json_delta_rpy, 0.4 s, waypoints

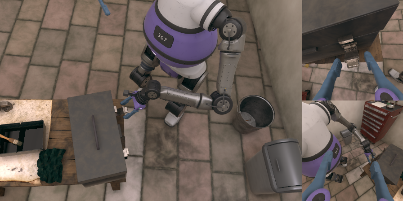R 325 -148 535, -14 79 -60, 98 2 -20, 100. L 506 73 110, 50 -35 -79, -57 -82 0, 62. Camera 892 447 1326, -38 -23 -90, -66 75 9

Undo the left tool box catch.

{"right": {"position": {"x": -0.2, "y": 0.1, "z": 0.1}}, "left": {"position": {"x": -4.3, "y": 4.6, "z": 21.7}, "rotation": {"roll": -0.1, "pitch": 0.0, "yaw": 0.0}}}
